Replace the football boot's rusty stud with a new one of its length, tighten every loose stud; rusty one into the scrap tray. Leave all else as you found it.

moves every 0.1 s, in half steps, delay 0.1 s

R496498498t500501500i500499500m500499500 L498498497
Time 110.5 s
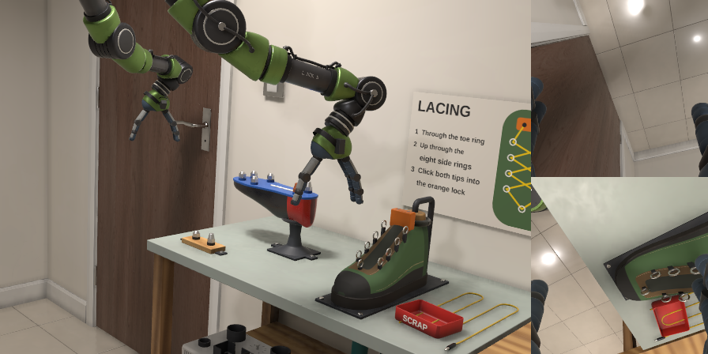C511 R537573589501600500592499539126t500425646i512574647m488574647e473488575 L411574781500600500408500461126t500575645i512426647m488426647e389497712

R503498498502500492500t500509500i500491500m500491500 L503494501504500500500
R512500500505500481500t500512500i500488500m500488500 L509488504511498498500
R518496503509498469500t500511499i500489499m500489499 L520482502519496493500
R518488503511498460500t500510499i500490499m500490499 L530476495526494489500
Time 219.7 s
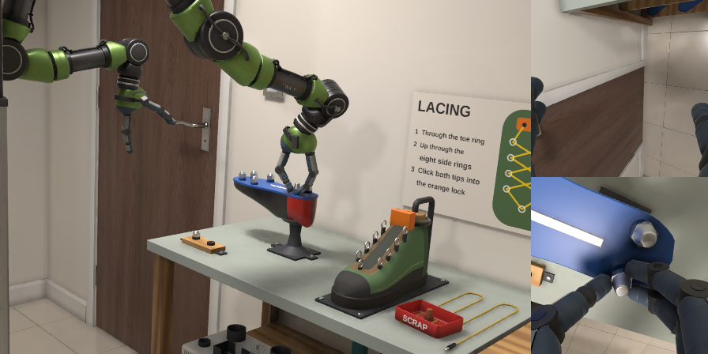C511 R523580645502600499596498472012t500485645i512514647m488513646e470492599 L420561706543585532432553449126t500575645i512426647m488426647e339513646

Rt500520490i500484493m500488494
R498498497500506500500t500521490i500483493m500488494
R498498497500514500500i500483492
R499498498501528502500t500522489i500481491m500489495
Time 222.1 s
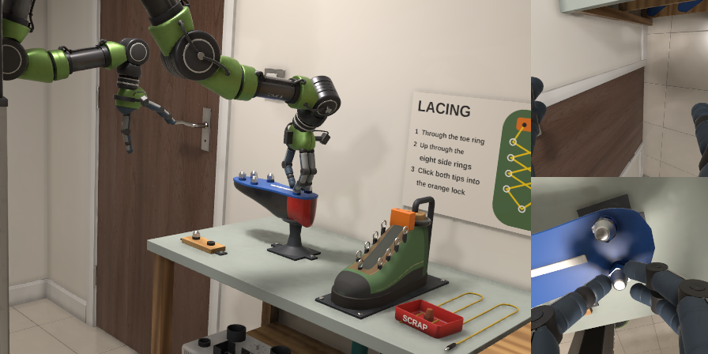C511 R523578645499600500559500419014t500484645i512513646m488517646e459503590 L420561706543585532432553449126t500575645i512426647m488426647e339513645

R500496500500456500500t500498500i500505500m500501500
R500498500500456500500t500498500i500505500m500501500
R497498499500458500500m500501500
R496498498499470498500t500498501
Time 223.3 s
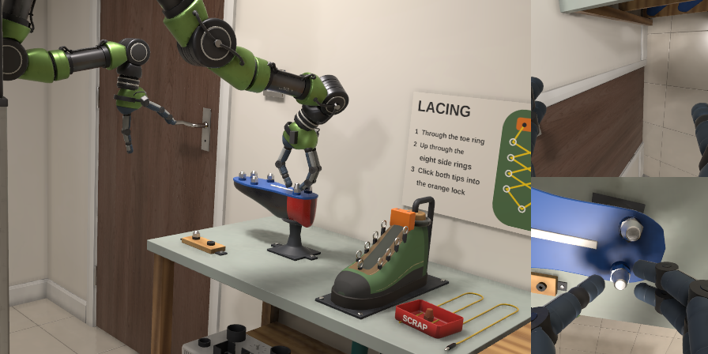C511 R523578645501600499590499457025t500478646i512520646m488520646e467496596 L420561706543585532432553449126t500575645i512426647m488426647e339513646

R496498498500388496500
R496496498500384496500
R496496498501382497500
R496498498502382499500
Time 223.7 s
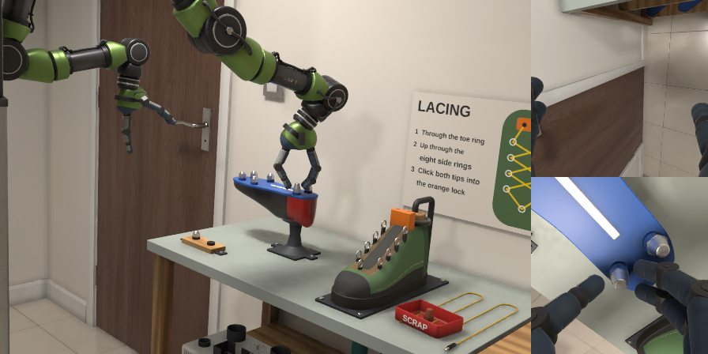C511 R523578645504600501597496523026t500478646i512521646m488521646e471489603 L420561706543585532432553449126t500575645i512426647m488426647e339513646

R498496497500382500500
R498498497498382501500
R498498497498382501500
R499498498497382502500
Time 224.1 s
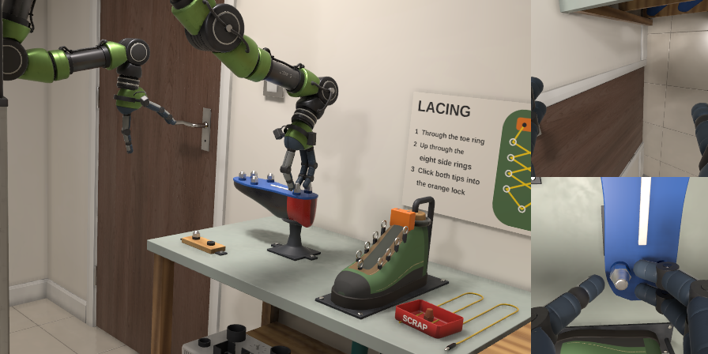C511 R524578645502600504557496582026t500478646i512521646m488521646e470488608 L420561706543585532432553449126t500575645i512426647m488426647e339513646

R499498498496382500500
R499496498494382499500
R498488497494380499500
R496478498496380498500
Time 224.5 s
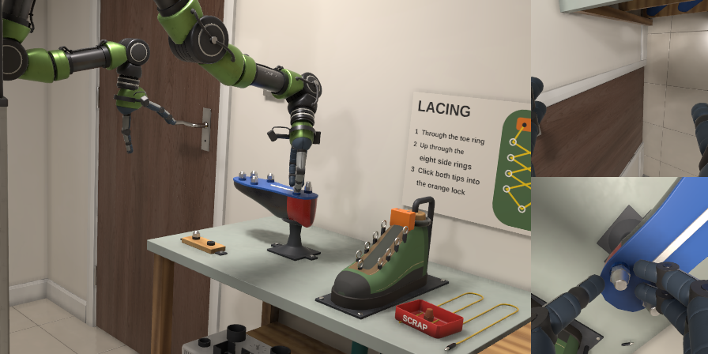C511 R524577645499600502487498599026t500478646i512521646m488521646e462494607 L420561706543585532432553449126t500575645i512426647m488426647e339513646

R496464498499378498500
R496456498499380498500
R497464495499392498500
R497480495499406498500
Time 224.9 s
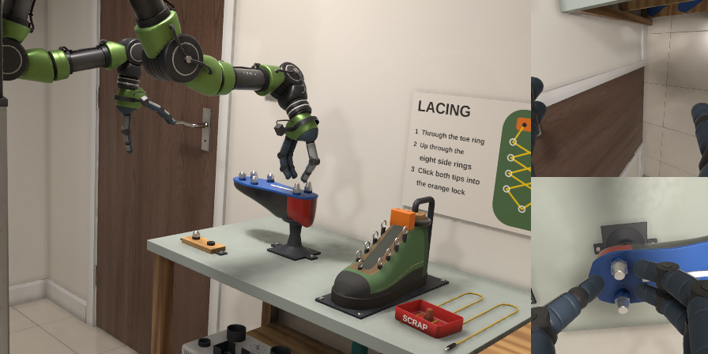C511 R524571645499600500423499564026t500478646i512521646m488521646e449505598 L420561706543585532432553449126t500575645i512426647m488426647e339513646

R496494493502410499500
R494498494502406499500
R494498494502410499500
R495496496502420499500
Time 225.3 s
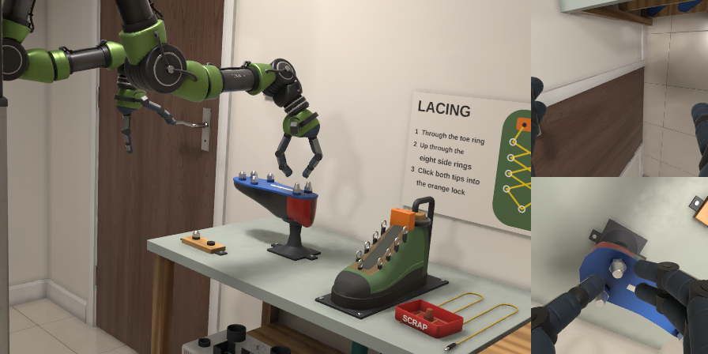C511 R523570645499600500401499511026t500478646i512521646m488521646e442510590 L420561706543585532432553449126t500575645i512426647m488426647e339513646

R497496495502438499500
R498498497500454500500
R498498497500472500500
hold
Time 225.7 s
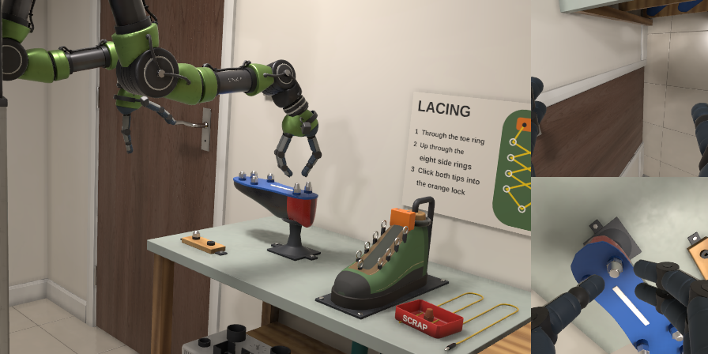C511 R523569644499600500404499474026t500478646i512521646m488521646e439513585 L420561706543585532432553449126t500575645i512426647m488426647e339513646

hold
hold
B500500501
B500500510
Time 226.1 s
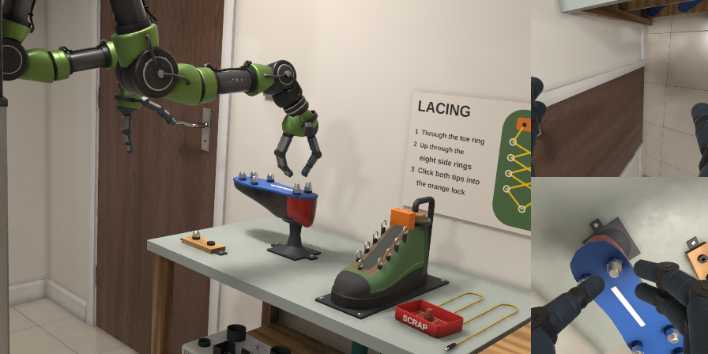C511 R523569644499600500404499470026t500478646i512521646m488521646e438513585 L420561706543585532432553449126t500575645i512426647m488426647e339513646

B499499527
B499498544
B499497556
B499498560
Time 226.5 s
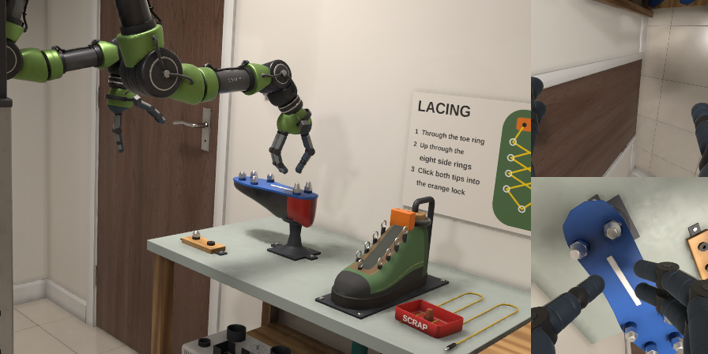C511 R518569657499600500408499462026t500478646i512521646m488521646e440513589 L410561709539585536437553443126t500575645i512426647m488426647e336513643

B499498557
B499498547
B499499531
B500500513
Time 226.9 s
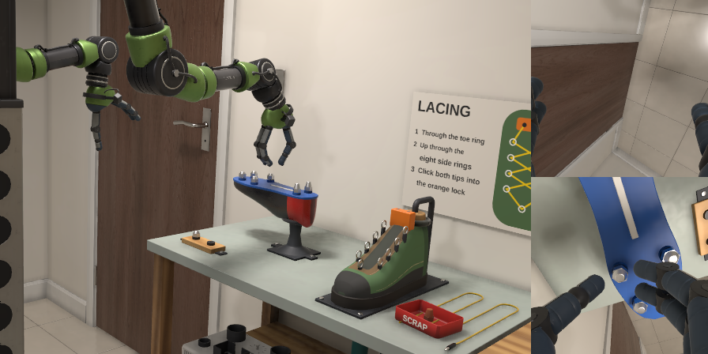C511 R508569679500600499415499448026t500478646i512521646m488521646e442513600 L393561714534585541447553434126t500575645i512426647m488426647e331513635

hold
hold
hold
hold
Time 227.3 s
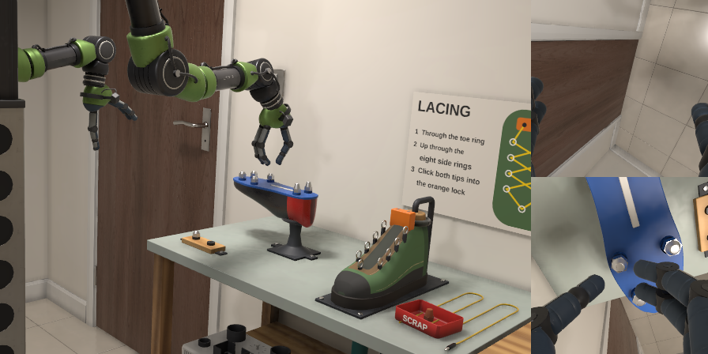C511 R508569680499600500415499447026t500478646i512521646m488521646e442513602 L392561714533585542448553433126t500575645i512426647m488426647e330513635

hold
R496512498t500501500
R499526498t500505498i500497499m500497499
R499540498t500501500i500499500m500499500
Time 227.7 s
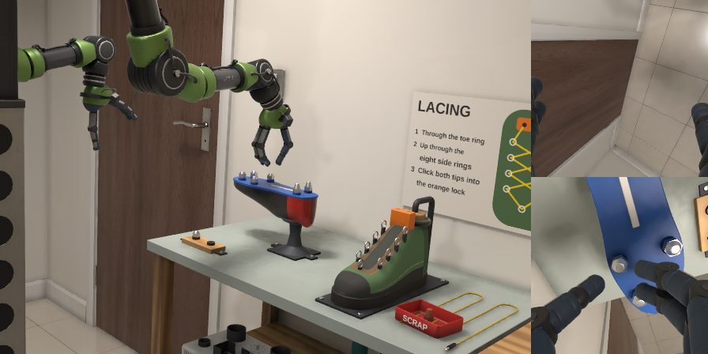C511 R507571680499600500415499447025t500478646i512521646m488521646e442513601 L392561714533585542448553433126t500575645i512426647m488426647e330513635

R499540498502500499500t500505498i500497499m500496499
R499534498t500509497i500493498m500493498
R499526498t500499501i500500501m500500501
hold
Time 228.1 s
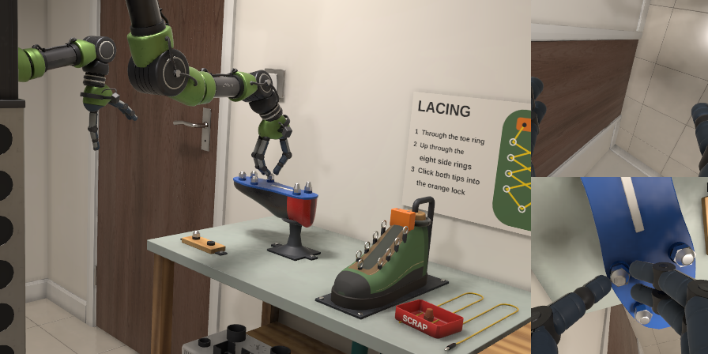C511 R508578680500600500415500447013t500486643i512516645m488516645e442513602 L392561714533585542448553433126t500575645i512426647m488426647e330513635

Rt500494502
Rm500502500
hold
hold
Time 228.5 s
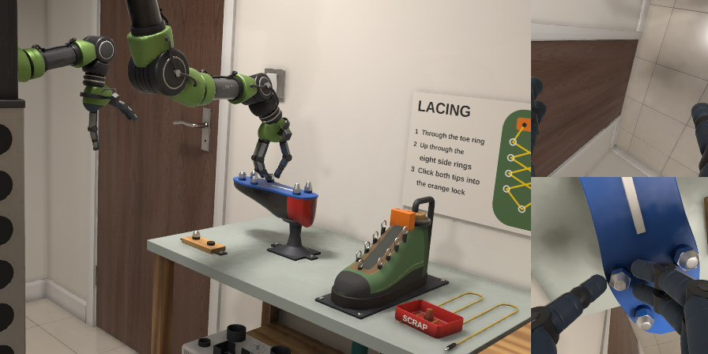C511 R508579680500600500415500447022t500480645i512519647m488519647e442513602 L392561714533585542448553433126t500575645i512426647m488426647e330513635

R499502498500502500500t500504500i500495500m500496500
R499506498499504498500
R499506498499506498500t500505500m500495500
R499502498500508500500t500502499i500498499m500498499
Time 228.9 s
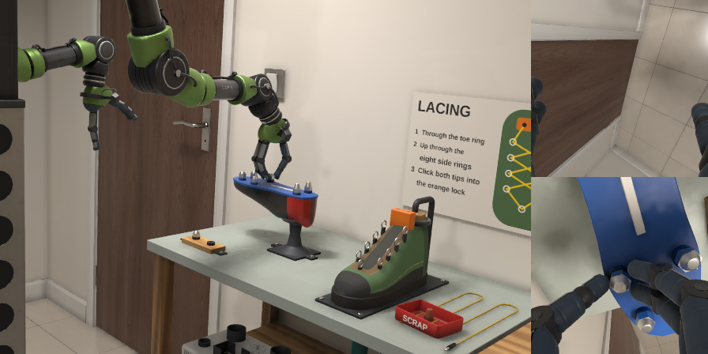C511 R508580680500600500414500448016t500483645i512515647m488516647e442513602 L392561714533585542448553433126t500575645i512426647m488426647e330513635

R499500498500516500500t500505498i500496498m500497499
R499500498500528500500t500508497i500494498m500495498
R499500498500550500500t500504498i500497499m500497499
R498498497500572500500t500505499m500497499
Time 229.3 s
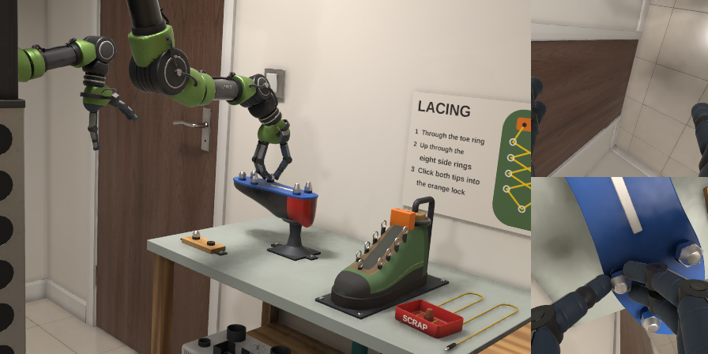C511 R508580680500600500409500459010t500485644i512512645m488514646e442512603 L392561714533585542448553433126t500575645i512426647m488426647e330513635

R498498497500598500500t500505498i500497499m500496499
R498498497500618500500
R498498497500630500500t500507497
R498498497499634498500i500497499m500495498
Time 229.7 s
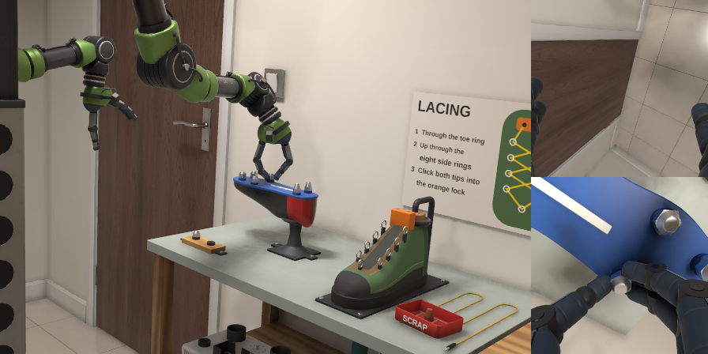C511 R508580680499600500402499519009t500485644i512511645m488513646e445509610 L392561714533585542448553433126t500575645i512426647m488426647e330513635

R498498497500634500500t500508497i500496499
R496498498500634500500m500494498
R498498497501634502500t500508497
R498498497501634502500i500496498
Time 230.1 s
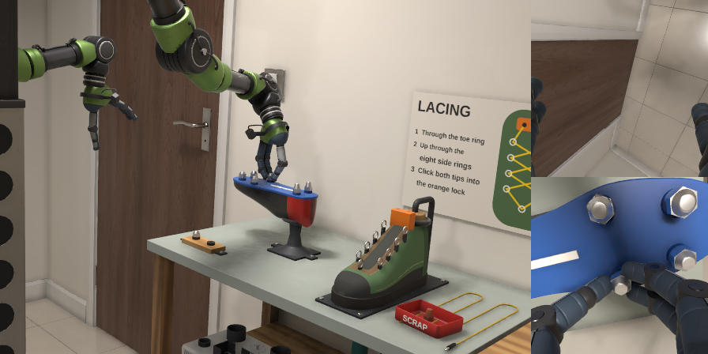C511 R508580680500600501448499586009t500486644i512511645m488513645e452501623 L392561714533585542448553433126t500575645i512426647m488426647e330513634

R496498498503634501500
R496498498503634501500
R496496498503634501500
R499496498502634499500
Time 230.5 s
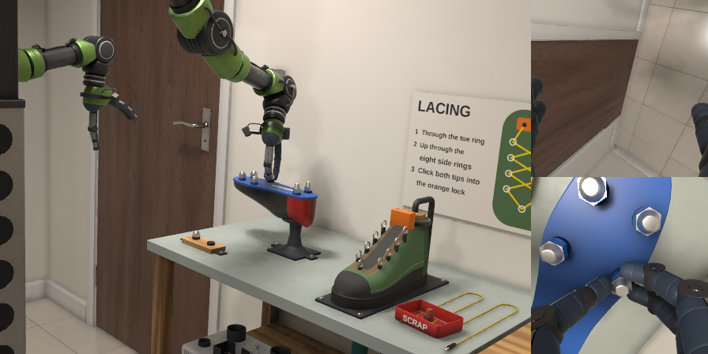C511 R507580680501600503528497596008t500486644i512510645m488513646e463490631 L392561714533585542448553433126t500575645i512426647m488426647e330513634

R499496498500634500500t500505499i500499500m500496499
R499496498500634500500
R499498498501634502500t500506498i500498500m500495498
R501498497499636503500t500507497i500498499m500493497
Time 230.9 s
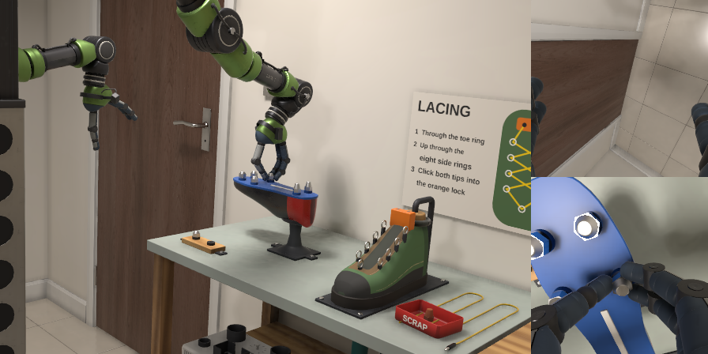C511 R507580680503600501590497544008t500486644i512510645m488514646e468488629 L392561714533585542448553433126t500575645i512426647m488426647e330513634

R501498497502636503500t500508497i500496499m500492497
R501498497502634503500
R500498496504634502500
R499498494501634502500
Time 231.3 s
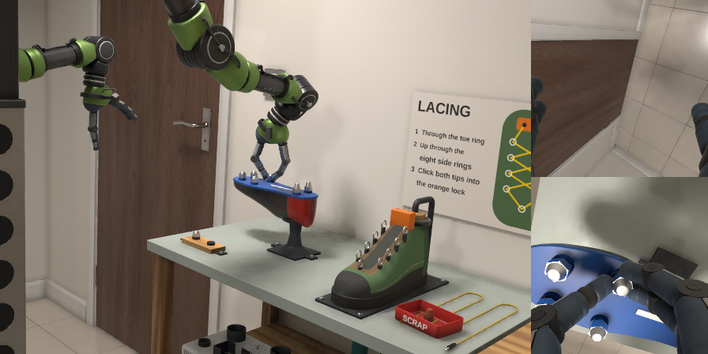C511 R507580681501600499593499463007t500486644i512508645m488514646e465498618 L392561714533585542448553433126t500575645i512426647m488426647e330513634

R497498492503636501500i500501500m500492497
R499498494502636499500
R497498495502636499500t500507498
R496498493500632500500
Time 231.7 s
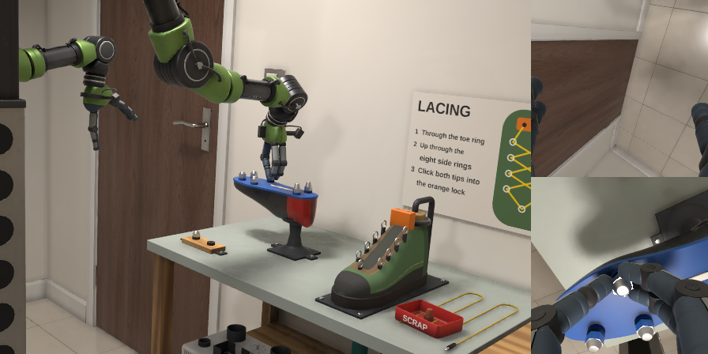C511 R508580681500600499535499406007t500486644i512507644m488514646e454508606 L393561714533585542448553433126t500575645i512426647m488426647e330513634

R494498494502612499500i500503501m500493498
R495498496501586497500t500507498m500493498
R496498498501550497500t500506498i500503501m500494498
R494498499501524497500t500505498i500504501m500496498
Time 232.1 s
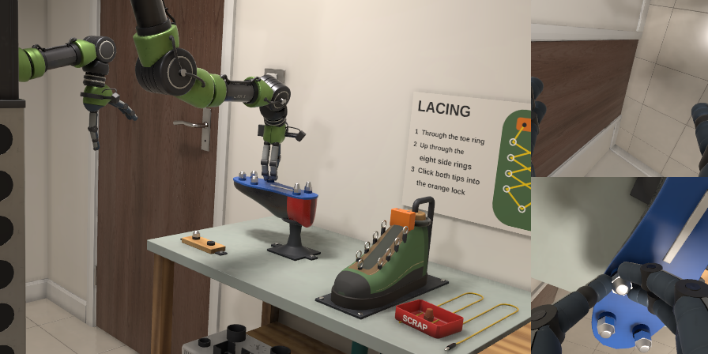C511 R508580680499600500471500404007t500486645i512508645m488513646e446512601 L393561714533585542448553433126t500575645i512426647m488426647e330513634

Rt500503499i500504502m500497499
Rt500502499i500505502m500497499
Rt500503499m500496498
R493500497499498498500t500502499i500503501m500497499
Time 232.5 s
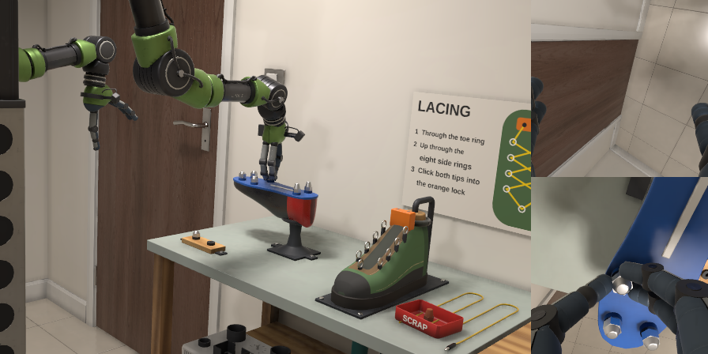C511 R508580681500600500465500406008t500486645i512509645m488514646e444512600 L393561714533585542448553433126t500575645i512426647m488426647e330513634

R495498496499496498500t500501500i500501501m500499500
R495498496499494498500t500499500i500501500m500501500
R494496499499486498500t500498500i500502500m500503500
R494492499499472498500t500497500i500504500m500504500
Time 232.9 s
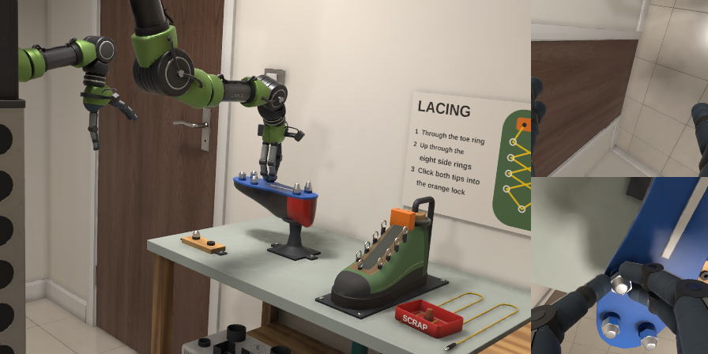C511 R508580680500600500467500405010t500484645i512509645m488514646e444512600 L393561714533585542448553433126t500575645i512426647m488426647e330513634

R496488498499436498500t500496500i500505500m500505500
R496488498499398498500m500503500
R500490500500374500500i500502500m500501500
R500494500501364502500i500503500
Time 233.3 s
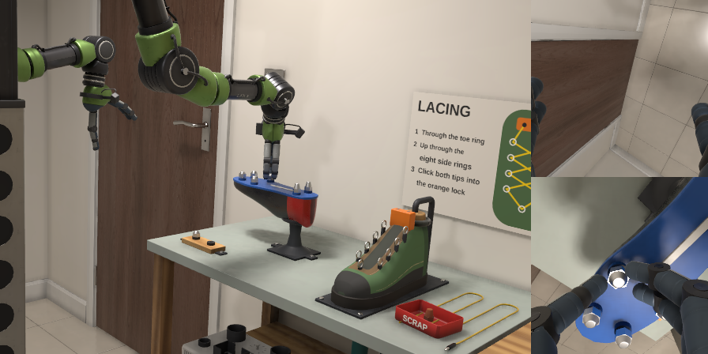C511 R507579680500600499510499401019t500480645i512514645m488519646e447511601 L392561714533585542448553433126t500575645i512426647m488426647e330513634

R500496500501362502500i500504501
R499498498501362502500i500504501
R499498498500364500500i500503501m500501500
R498496497499364498500i500502501
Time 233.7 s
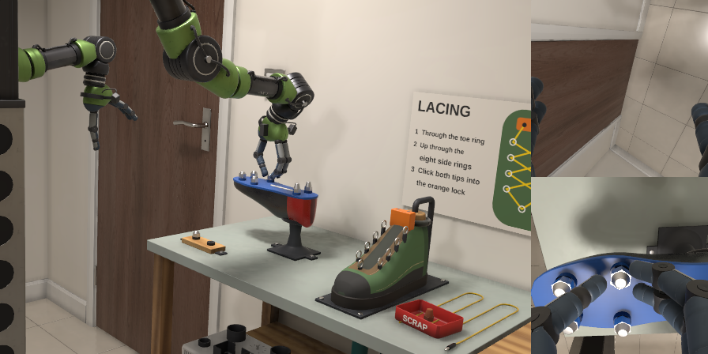C511 R507578680501600500581499442021t500480645i512518646m488519646e458504610 L393561714533585542448553433126t500575645i512426647m488426647e330513635

R496496498499364498500
R496496498498364497500
R496496498499364498500
R498496497501362497500
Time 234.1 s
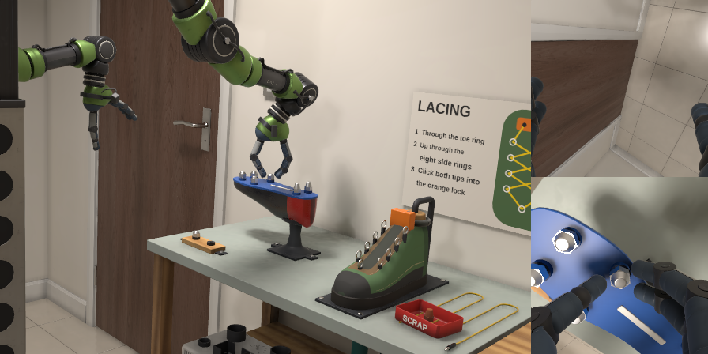C511 R507578680503600501597497522022t500480645i512519647m488520646e467494622 L392561714533585542448553433126t500575645i512426647m488426647e330513634

R498496497500362500500
R498498497500364500500
R499498498497364499500
R499498498497364499500
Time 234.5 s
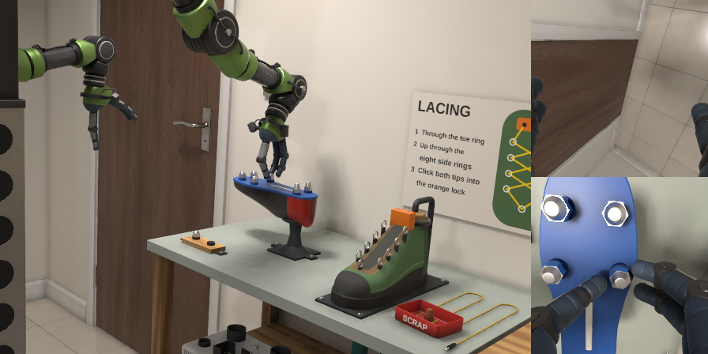C511 R507578680502600504548496588022t500480645i512519647m488520646e466489630 L392561714533585542448553433126t500575645i512426647m488426647e330513634

R499498498494362499500
R499498498494362499500
R501498497494364499500
R498498497496364498500
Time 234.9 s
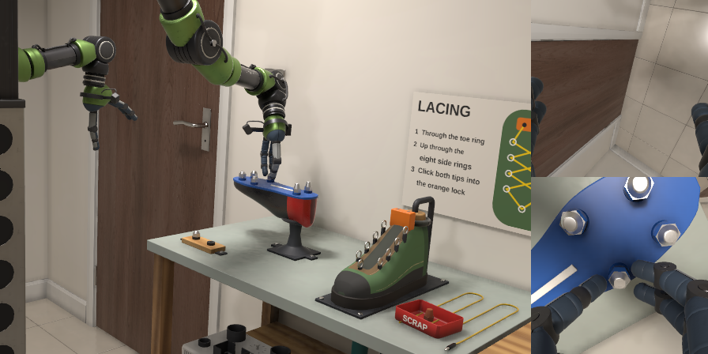C511 R507578680499600502465498594022t500480645i512519647m488520646e457496627 L392561714533585542448553433126t500575645i512426647m488426647e330513634

R498498497498364497500
R498500497499364498500
R501498497499364498500
R501500497502364499500
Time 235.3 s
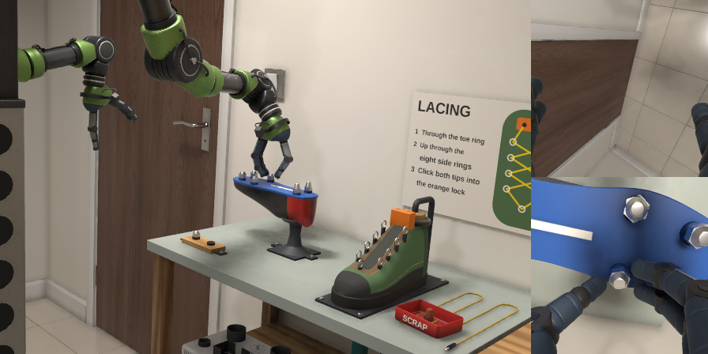C511 R507578680499600499407500536022t500480645i512519647m488520646e448506616 L392561714533585542448553433126t500575645i512426647m488426647e330513634

R499502498502368499500
R499506498502374499500
R500504500502410499500
R502502499503452498500
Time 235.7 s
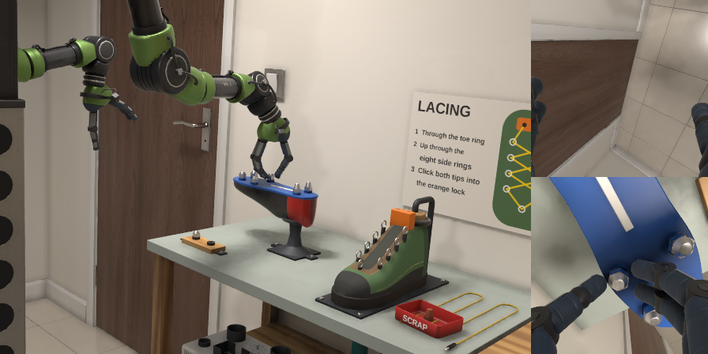C511 R507579680500600499409499458022t500480645i512519647m488520646e442512604 L392561714533585542448553433126t500575645i512426647m488426647e330513635

hold
hold
hold
hold
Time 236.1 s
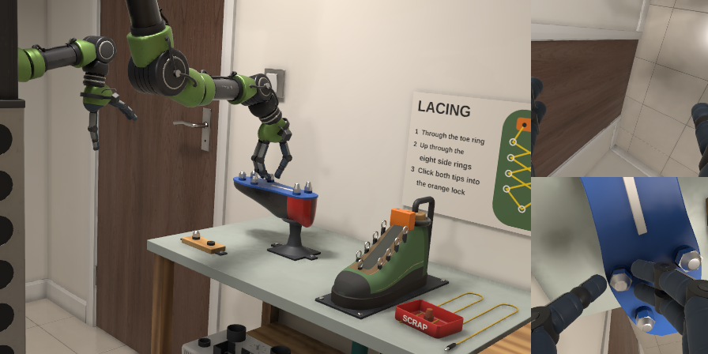C511 R508579680501600500415501447022t500480645i512519647m488520646e442513602 L392561714533585542448553433126t500575645i512426647m488426647e330513635

hold
hold
R497500499
R497500499498500501500
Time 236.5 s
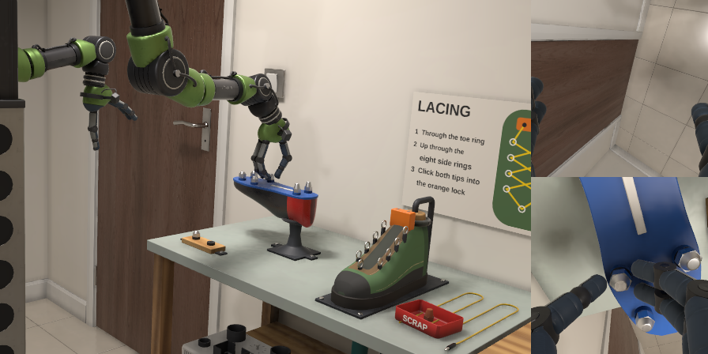C511 R508579680501600500415501447022t500480645i512519647m488520646e442513602 L392561714533585542448553433126t500575645i512426647m488426647e330513635

hold
R499498498
hold
hold
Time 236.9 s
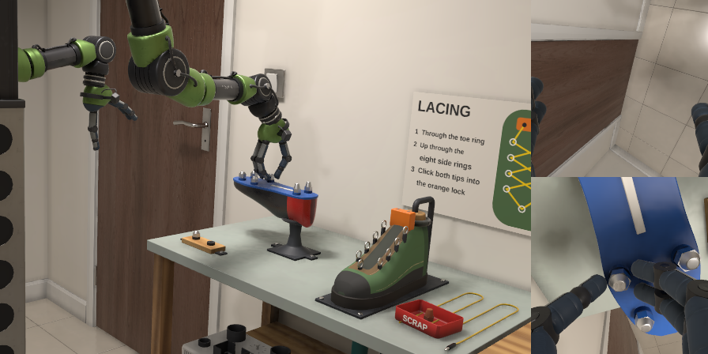C511 R507579680500600499415500447022t500480645i512519647m488520646e442513602 L392561714533585542448553433126t500575645i512426647m488426647e330513635

R499500498502502499500t500505500i500495500m500495500
R501502497502504499500
R501502497503506501500t500505500i500495500
R499502498501508502500t500501499i500499499m500500499
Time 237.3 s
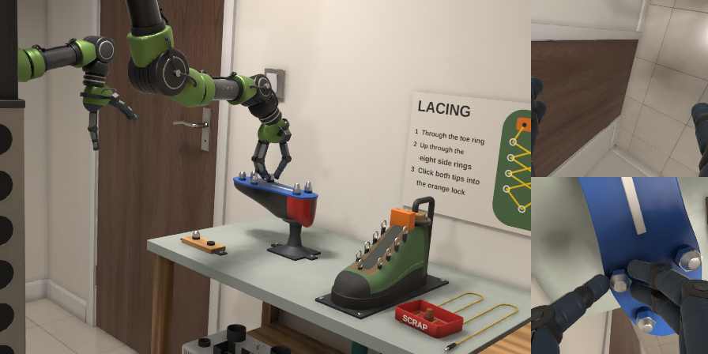C511 R508580680500600500415500448015t500483646i512515647m488516646e442513602 L392561714533585542448553433126t500575645i512426647m488426647e330513635

R499502498500516500500t500504498i500498499m500498499
R499500498500526500500t500508497i500496498m500496498
R498500497500550500500t500509496i500494498m500494498
R498498497500574500500t500506498i500496499m500496499
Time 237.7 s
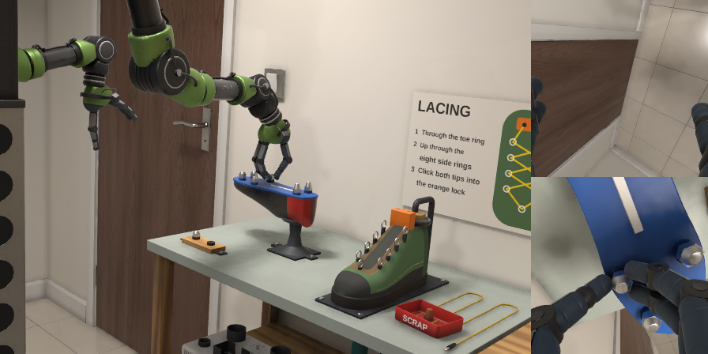C511 R508580680500600501409500459011t500485645i512513646m488514645e442512603 L392561714533585542448553433126t500575645i512426647m488426647e330513635

R497498495500600500500t500506498m500496499
R498498497500618500500t500507498i500497499m500495499
R498498497500630500500t500509497i500496499
R498498497498634501500m500494498
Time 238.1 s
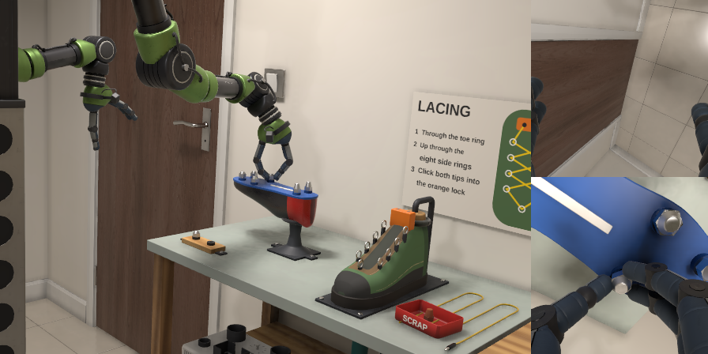C511 R508580680500600501402499519009t500486644i512511645m488514646e444510609 L392561714533585542448553433126t500575645i512426647m488426647e330513635

R498498497498634501500
R496498498499634503500m500493498
R496498498501634502500i500495498
R496498498502636503500
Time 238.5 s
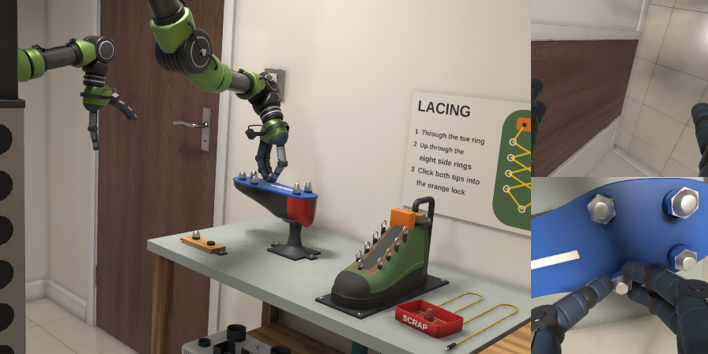C511 R508580680500600502448498585008t500486644i512511645m488513646e452501622 L392561714533585542448553433126t500575645i512426647m488426647e330513634

R496498498502636503500
R496498498504636502500
R497498499503634501500
R499496498503634501500i500498500
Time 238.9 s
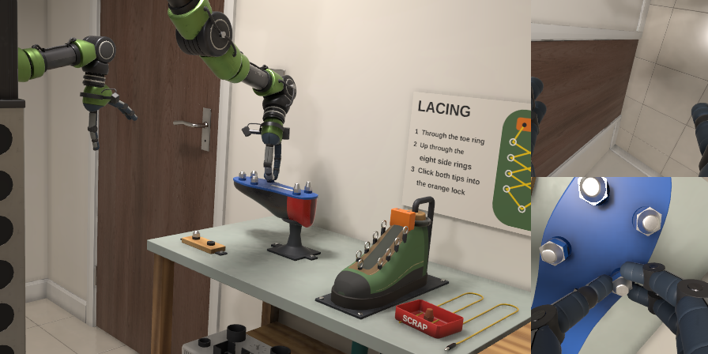C511 R507580680502600503528496596008t500487644i512509645m488514646e462491631 L392561714533585542448553433126t500575645i512426647m488426647e330513634

R502496499501636502500i500501501
R502498499500636504500
R502498499500636504500t500508497i500499499m500491497
R502498496500636504500m500492497
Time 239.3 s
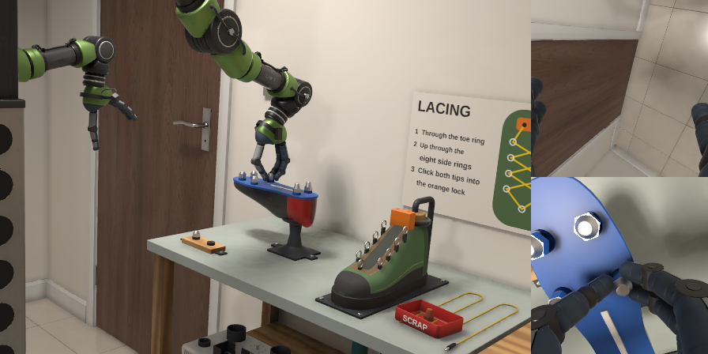C511 R507580680503600501590497544007t500487644i512508645m488514646e468489629 L392561714533585542448553433126t500575645i512426647m488426647e330513634

R502496496500636504500t500507498i500503501m500493498
R502498496503636505500
R501498494505636504500t500508497i500501500m500492497
R500498493504636502500t500507498i500501501m500493498
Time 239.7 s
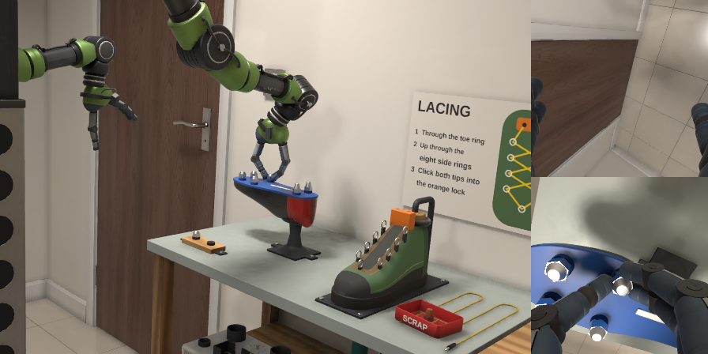C511 R507580681501600499593498463008t500486645i512508645m488514646e465498618 L392561714533585542448553433126t500575645i512426647m488426647e330513634

R497498492503636501500t500505498i500505502m500494498
R499498494503636501500i500503501
R499498494503636501500t500504499m500497499
R500498496503632501500t500503499i500502501m500498499
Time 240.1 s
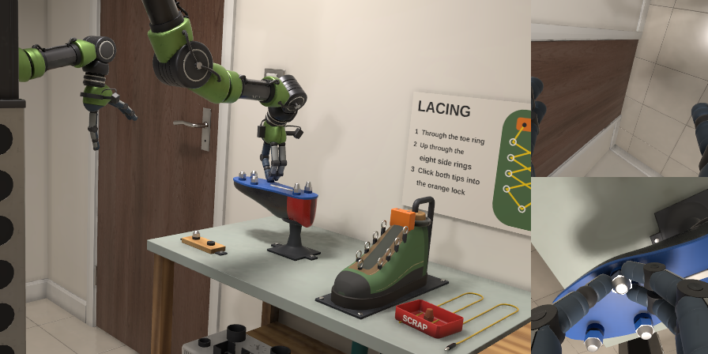C511 R508580681500600499535499406009t500485645i512511646m488513646e454508606 L392561714533585542448553433126t500575645i512426647m488426647e330513634

R498498497503612498500m500499500
R499498498503586498500
R499498498503550498500m500501500
R499500498502524499500
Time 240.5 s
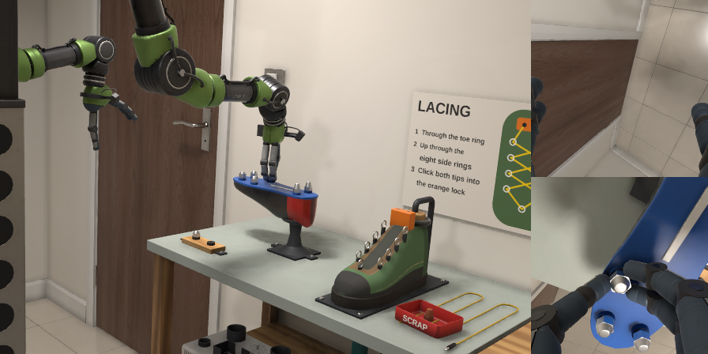C511 R508580680499600500471500404011t500484646i512512647m488512646e445512600 L392561714533585542448553433126t500575645i512426647m488426647e330513634

Rt500503499
Rt500504499
Rt500505498i500499499m500499500
Rt500504499
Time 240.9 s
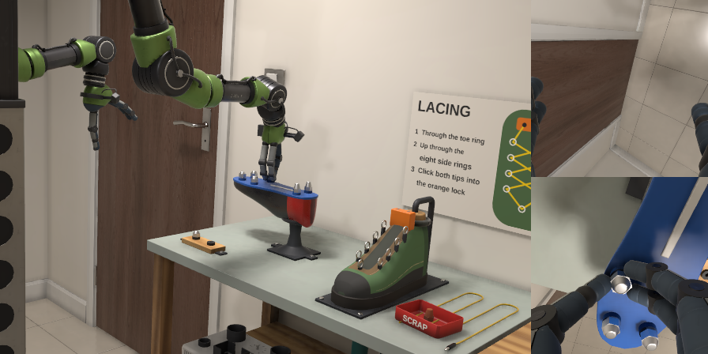C511 R508580680500600501466500406011t500485646i512513647m488513646e444513600 L392561714533585542448553433126t500575645i512426647m488426647e330513634

R498498497500498500500t500501500i500499500
R498496497500494500500t500499500i500501500m500501500
R497494499500486500500t500497500i500502500m500503500
R497492499499474498500t500497500i500504500m500504500
